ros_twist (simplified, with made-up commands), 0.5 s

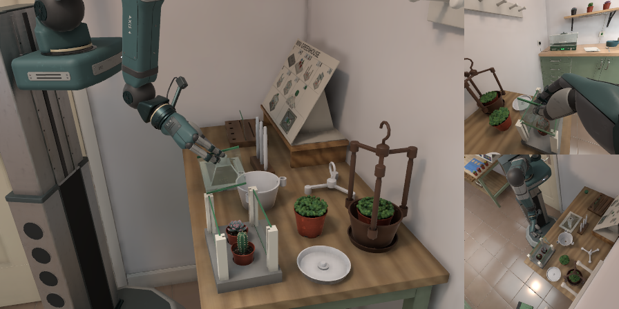R 474 -156 241, 69 25 -68, 35 -94 0, 0, tips 15 42 124, 23 55 125, 6 55 125. Base. Camera 679 -990 652, -18 88 -43, 98 17 -5

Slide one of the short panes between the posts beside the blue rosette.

twist: {linear: {x: 0.036, y: 0.013, z: -0.020}, angular: {x: 0.04, y: -0.13, z: 0.00}}
gripper: {position: 0.000}
thumb: {thumb_x: 0.000, thumb_y: 0.000, thumb_z: 0.000}
index: {index_x: 0.000, index_y: 0.000, index_z: 0.000}
middle: {middle_x: 0.000, middle_y: 0.000, middle_z: 0.000}
cmd_vel: {linear: {x: 0.000, y: 0.000}, angular: {z: 0.000}}
